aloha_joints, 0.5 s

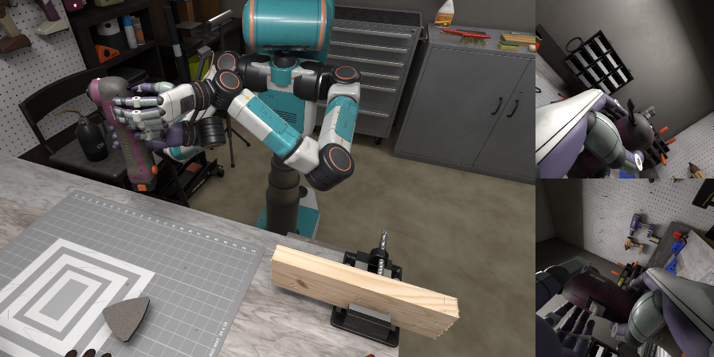R joints 52 25 -42 122 -51 -93 151, 593 -188 271, 94 3 34, 3 -100 1, 43, tips 15 18 122, 20 79 123, 3 73 123, -13 73 119, -28 93 103. L joints 82 9 -57 108 5 -65 149, 581 -174 353, 39 -91 11, -92 -40 -1, 65, tips 15 -6 122, 21 -83 123, 4 -88 123, -12 -90 120, -28 -89 104. Torso joints 303. Camera 1033 293 634, -72 -26 -64, -35 94 1
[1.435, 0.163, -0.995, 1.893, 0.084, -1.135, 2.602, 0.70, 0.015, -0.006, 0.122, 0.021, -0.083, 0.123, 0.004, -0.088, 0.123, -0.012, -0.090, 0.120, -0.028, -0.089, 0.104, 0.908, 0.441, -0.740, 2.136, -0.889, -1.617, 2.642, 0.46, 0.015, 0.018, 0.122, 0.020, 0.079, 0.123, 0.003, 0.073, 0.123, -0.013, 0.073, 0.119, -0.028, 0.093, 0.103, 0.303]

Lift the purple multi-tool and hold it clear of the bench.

[1.433, 0.163, -0.994, 1.896, 0.081, -1.138, 2.602, 0.58, 0.015, -0.012, 0.122, 0.021, -0.083, 0.123, 0.004, -0.079, 0.123, -0.012, -0.083, 0.120, -0.028, -0.087, 0.105, 0.910, 0.440, -0.737, 2.139, -0.885, -1.616, 2.635, 0.30, 0.020, 0.051, 0.111, 0.021, 0.064, 0.122, 0.004, 0.058, 0.118, -0.013, 0.071, 0.119, -0.028, 0.093, 0.103, 0.303]
